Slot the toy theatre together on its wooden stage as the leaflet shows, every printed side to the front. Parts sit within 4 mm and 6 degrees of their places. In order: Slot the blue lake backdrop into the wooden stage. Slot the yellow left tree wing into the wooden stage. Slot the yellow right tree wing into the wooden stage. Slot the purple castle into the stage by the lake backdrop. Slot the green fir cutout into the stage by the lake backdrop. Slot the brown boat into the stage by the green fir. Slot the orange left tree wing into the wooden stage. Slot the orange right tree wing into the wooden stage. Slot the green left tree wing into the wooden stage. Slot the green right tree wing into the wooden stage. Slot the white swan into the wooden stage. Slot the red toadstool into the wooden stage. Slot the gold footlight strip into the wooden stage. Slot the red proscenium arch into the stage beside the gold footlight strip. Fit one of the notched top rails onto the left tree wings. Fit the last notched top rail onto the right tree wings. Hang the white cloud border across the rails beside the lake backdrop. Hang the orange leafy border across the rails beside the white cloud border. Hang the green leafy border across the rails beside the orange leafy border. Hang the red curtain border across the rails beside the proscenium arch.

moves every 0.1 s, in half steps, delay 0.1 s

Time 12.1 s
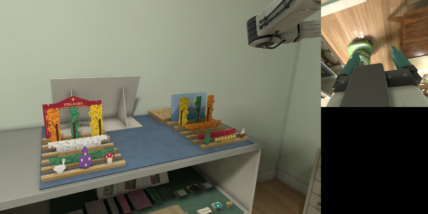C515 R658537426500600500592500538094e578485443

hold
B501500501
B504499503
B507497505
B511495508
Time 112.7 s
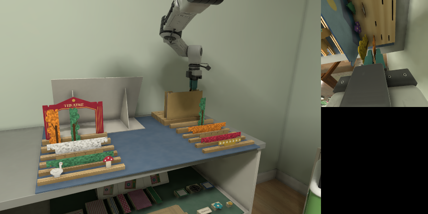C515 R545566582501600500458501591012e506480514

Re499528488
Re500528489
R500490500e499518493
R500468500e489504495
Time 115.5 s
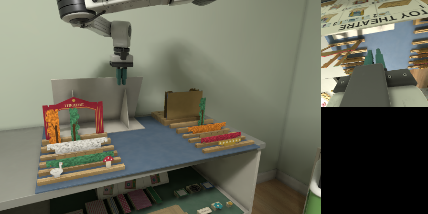C515 R448544505496599509592500539012e434473422

R403512422504548502500e515492408
R404512420502548501500e519500419
R402512419502548501500e520502430
R402514419504548500500e520504441
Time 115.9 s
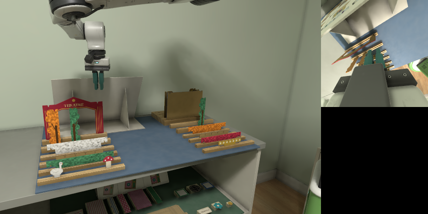C515 R427547488500599513600500505012e437472402

R404514420504550500500e518508453
R404512420503550499500e515510467
R405512423502548501500e511512481
R412512426502544501500e506510492
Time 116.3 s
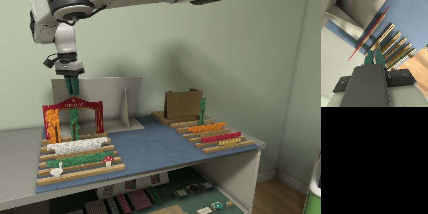C515 R407550471505599514595499470012e441473392

R428510440503536499500e502506501
R452506461502524501500
R474504480502514501500
R491504491
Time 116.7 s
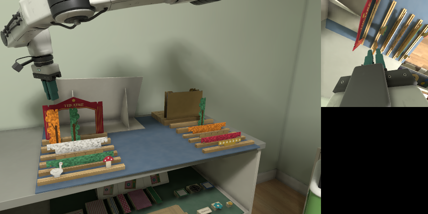C515 R393552460509599515586500449012e442475391

R497504497499502502500
hold
hold
hold
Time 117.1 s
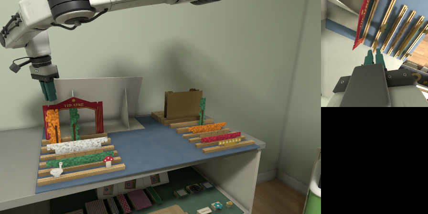C515 R393552459509599514585500448012e442475392

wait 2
R500502500500510500500
R500506500500520500500
R502512501500534500500
R503514499500544500500
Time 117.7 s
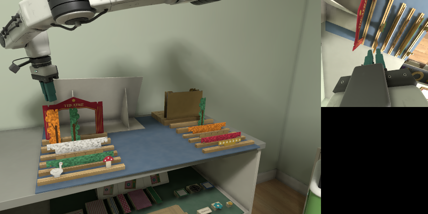C515 R393553459510599514581500442012e442476392

R502516496500548500500
R501518498500548500500e494502519
R501516498500546500500
R501516498500540500500
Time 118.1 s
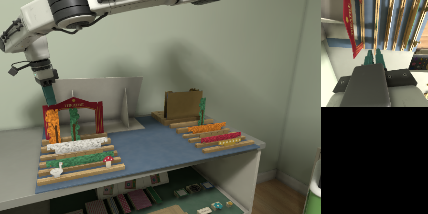C515 R393557459514599510557500418012e441477396

R503528499500524500500
R500540500
R500542500500502500500
R500536500
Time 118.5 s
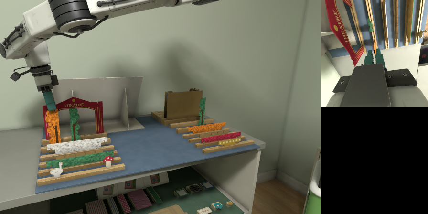C515 R393563459515599507541500409012e440481399

R500520500
hold
hold
hold
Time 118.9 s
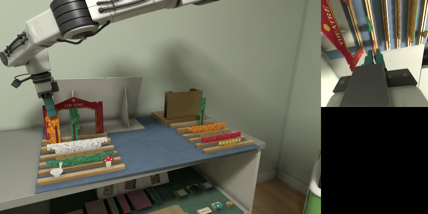C515 R393568459516599507540500408012e441484401

R500500500500500500488
hold
hold
hold
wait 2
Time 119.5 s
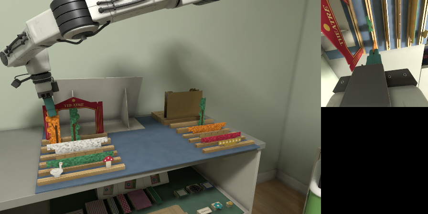C515 R393568459515599507540500408002e441484401

hold
hold
R502476501
R502450501e493466486
R500416500
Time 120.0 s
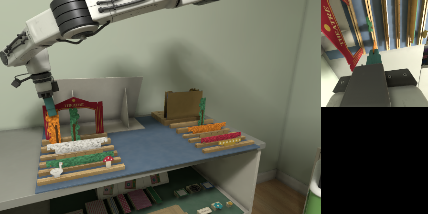C515 R393565459515599507540500409002e440480399

R500392500
R501374498
R503372499498498499500e497450481
R510374507499492497500e503474484
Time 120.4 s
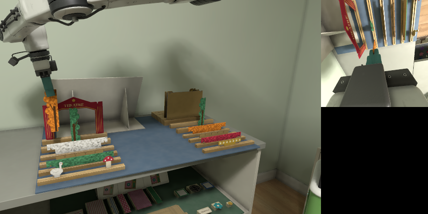C515 R393541459515599507540501409002e439469394

R525378513501484498500e505490483
R550392526500470500500e505494483
R573406539498454499500e505490483
R589428551499442497500e506500485
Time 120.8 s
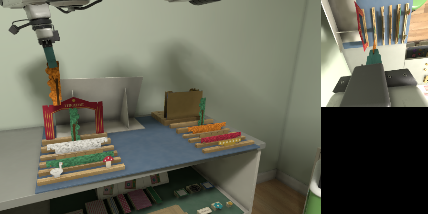C515 R398519462514599509551501414002e440467391

R599444557501436498500e505510494
R605460564501430498500e499510506
R604470570501426498500e493500516
R603480574501426498500e485496533
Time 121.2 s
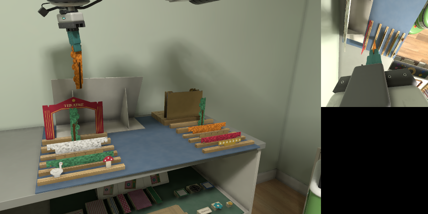C515 R418506473509599514584500446002e441467389

R604486577501426498500e481492544
R601492578500426500500e476498568
R599496579500424500500e474502587
R595500582501424498500
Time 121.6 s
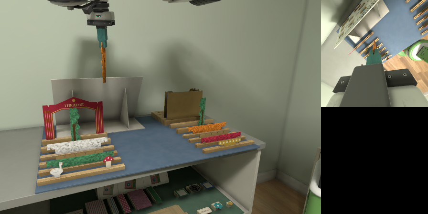C515 R440503489500599516600501497002e437466399

R592500583503424499500
R589502585500426500500
R588506587500426500500e496464643
R585510590501424498500e506452640
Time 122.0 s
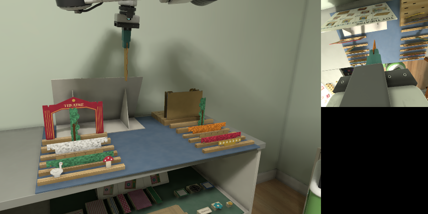C515 R459503506491599514587501549002e433464424

R583510589503424499500e520466642
R581514593502426501500e534478646
R580516597502426501500
R577522598502426501500
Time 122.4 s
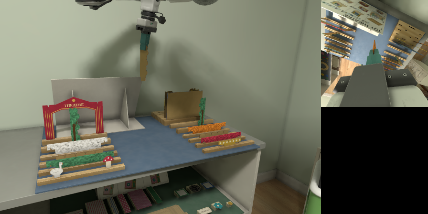C515 R479506528484599507542501591002e440457463

R573526598503426499500e566490623
R569536596503428499500e574496614
R564544596502432501500e579518603
R557564589500440500500e579540588
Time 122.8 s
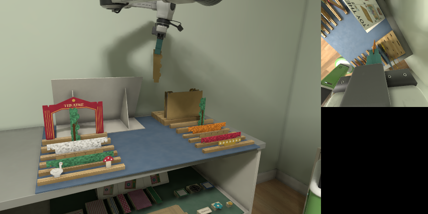C515 R493512546483599499497500600002e451456482

R547576576502448501500e571542567
R529598548503466499500e550556540
R513606525503484499500e528560515
R501616507503494499500e517568501
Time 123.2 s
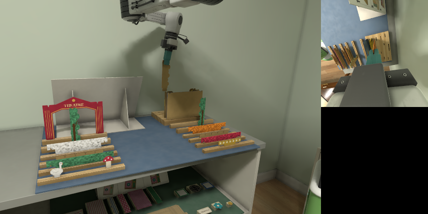C515 R503528562484598492461501592002e466465498

R499616502e517572497
R498590499
R498558499
R499530497
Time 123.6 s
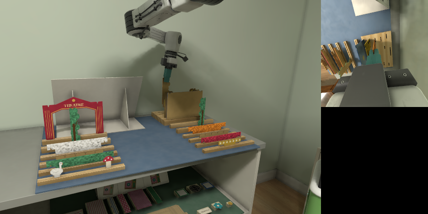C515 R503550563485599493458500591002e470479498

R500516500
hold
hold
hold
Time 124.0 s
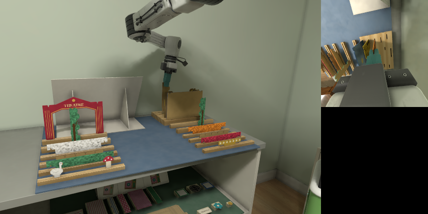C515 R503555563485599493458500591002e471481497

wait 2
R501514498
R501526498
R501530498
R500524500
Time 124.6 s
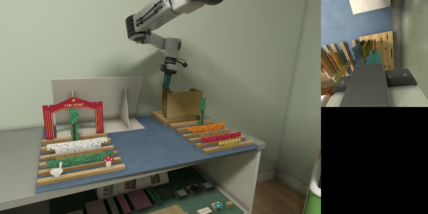C515 R503558563485599493458500591002e472483497

R500524500
R500524500
R501524498
R501522498500500500500
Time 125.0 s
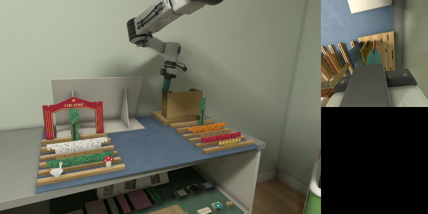C515 R503563563485599493458500591002e473486497

R500514500
hold
hold
hold
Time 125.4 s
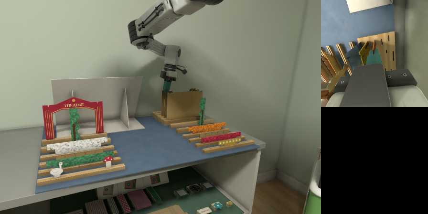C515 R503566563484599493458500591002e474488497

R501500498500500500510
Re499494502
hold
hold
hold
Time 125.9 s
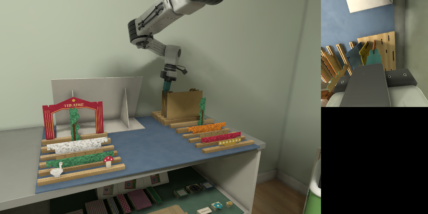C515 R503566563484599493458500591002e474487497

hold
hold
hold
hold
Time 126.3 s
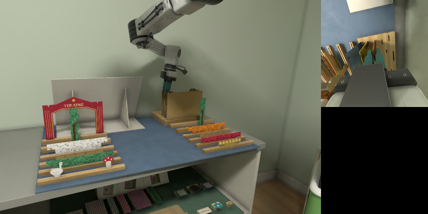C515 R503566563484599493458500591012e474487497

hold
R500478500
R500452500
R500418500
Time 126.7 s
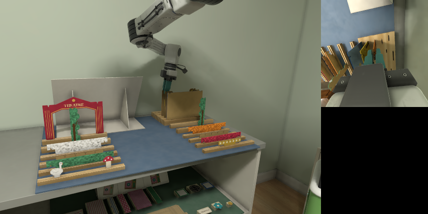C515 R503563563484599493458500591012e473486497

R495394496e472446499
R483386479e456438485
R467392461e444442469
R446416439e432460446
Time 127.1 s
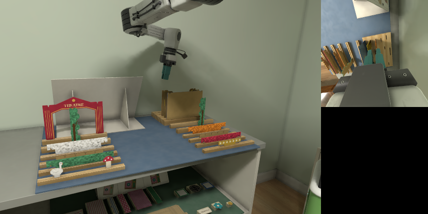C515 R501542560484599494458499591012e467476496

R432442422e425472427
R422470409e423484411
R418488404
R417506402
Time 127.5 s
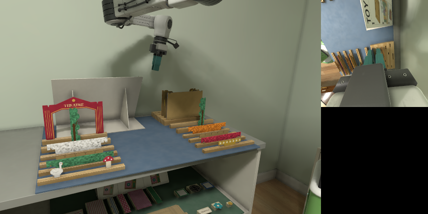C515 R486531543484599494458499591012e452469481

R419516403e447508393
R420520405e453502389
R419520407e461502386
R418522404e470506381
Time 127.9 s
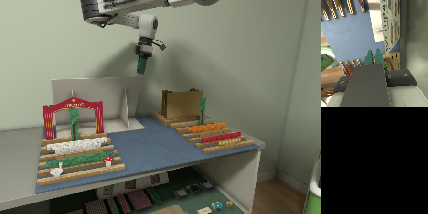C515 R469534523484599493458499591012e439470458

R420522405e478502383
R420520405e486498384
R420520405e495502384
R420520405e501496384
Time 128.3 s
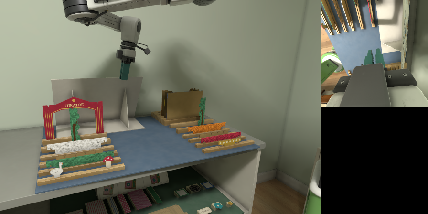C515 R451539503484599493458500591012e434471433

R420522405e508496392
R419522407e514496399
R419522407e520496402
R420522405e524496406
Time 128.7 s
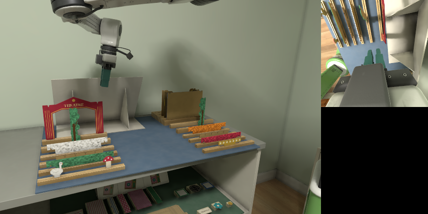C515 R434543483484599493458500591012e436471409

R421522406e527496416
R426524415e526502431
R435524425e524504447
R457524448
